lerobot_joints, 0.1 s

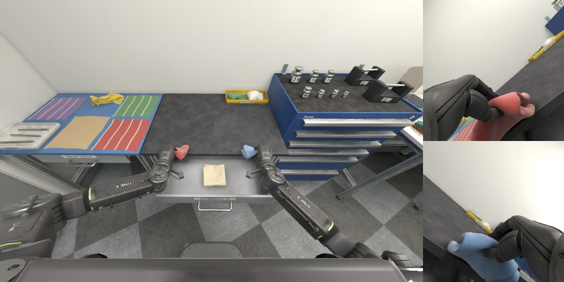R joints 2 36 -31 108 -41 -41 77, 538 -226 882, 64 -5 -76, 76 -6 65, 6, tips 13 26 105, 21 45 106, 8 44 107, -9 36 47, -18 35 42. L joints 36 49 -79 107 -39 -60 105, 541 185 881, 65 0 -76, -76 0 -65, 5, tips 12 -25 106, 22 -42 105, 4 -43 106, -8 -35 47, -18 -35 43. Torso joints 782. Base. Head 0 50. Camera 130 0 1448, 64 0 -77, 0 -100 0
{"right_j1.pos": 1.6, "right_j2.pos": 36.0, "right_j3.pos": -31.1, "right_j4.pos": 107.6, "right_j5.pos": -40.9, "right_j6.pos": -41.0, "right_j7.pos": 77.0, "right_grip.pos": 7, "right_thumb_x.pos": 13.2, "right_thumb_y.pos": 25.8, "right_thumb_z.pos": 105.5, "right_index_x.pos": 21.3, "right_index_y.pos": 44.5, "right_index_z.pos": 106.0, "right_middle_x.pos": 7.6, "right_middle_y.pos": 44.4, "right_middle_z.pos": 106.6, "right_ring_x.pos": -8.8, "right_ring_y.pos": 35.8, "right_ring_z.pos": 46.6, "right_little_x.pos": -18.4, "right_little_y.pos": 35.0, "right_little_z.pos": 42.4, "left_j1.pos": 36.0, "left_j2.pos": 49.4, "left_j3.pos": -79.4, "left_j4.pos": 106.9, "left_j5.pos": -39.3, "left_j6.pos": -59.5, "left_j7.pos": 104.7, "left_grip.pos": 6, "left_thumb_x.pos": 12.2, "left_thumb_y.pos": -24.6, "left_thumb_z.pos": 105.7, "left_index_x.pos": 22.2, "left_index_y.pos": -41.6, "left_index_z.pos": 105.4, "left_middle_x.pos": 3.5, "left_middle_y.pos": -43.1, "left_middle_z.pos": 106.3, "left_ring_x.pos": -8.1, "left_ring_y.pos": -35.2, "left_ring_z.pos": 47.3, "left_little_x.pos": -18.2, "left_little_y.pos": -34.8, "left_little_z.pos": 42.9, "t1.pos": 782.3, "forward.pos": 0.0, "left.pos": 0.0, "turn_left.pos": 0.0, "pan.pos": 0.0, "tilt.pos": 50.0}

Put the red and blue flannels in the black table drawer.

{"right_j1.pos": 2.2, "right_j2.pos": 37.1, "right_j3.pos": -33.3, "right_j4.pos": 112.0, "right_j5.pos": -34.2, "right_j6.pos": -45.6, "right_j7.pos": 71.9, "right_grip.pos": 0, "right_thumb_x.pos": 14.5, "right_thumb_y.pos": 46.6, "right_thumb_z.pos": 98.6, "right_index_x.pos": 18.3, "right_index_y.pos": 35.4, "right_index_z.pos": 102.2, "right_middle_x.pos": 4.8, "right_middle_y.pos": 34.3, "right_middle_z.pos": 101.4, "right_ring_x.pos": -9.1, "right_ring_y.pos": 36.0, "right_ring_z.pos": 46.4, "right_little_x.pos": -17.9, "right_little_y.pos": 34.2, "right_little_z.pos": 43.2, "left_j1.pos": 36.4, "left_j2.pos": 48.9, "left_j3.pos": -79.5, "left_j4.pos": 111.2, "left_j5.pos": -33.9, "left_j6.pos": -62.6, "left_j7.pos": 99.6, "left_grip.pos": 0, "left_thumb_x.pos": 14.6, "left_thumb_y.pos": -47.0, "left_thumb_z.pos": 98.6, "left_index_x.pos": 17.5, "left_index_y.pos": -31.8, "left_index_z.pos": 102.1, "left_middle_x.pos": 4.1, "left_middle_y.pos": -34.0, "left_middle_z.pos": 101.4, "left_ring_x.pos": -9.0, "left_ring_y.pos": -35.9, "left_ring_z.pos": 46.6, "left_little_x.pos": -17.8, "left_little_y.pos": -34.0, "left_little_z.pos": 43.4, "t1.pos": 782.2, "forward.pos": -0.1, "left.pos": 0.0, "turn_left.pos": 0.0, "pan.pos": -0.1, "tilt.pos": 50.0}
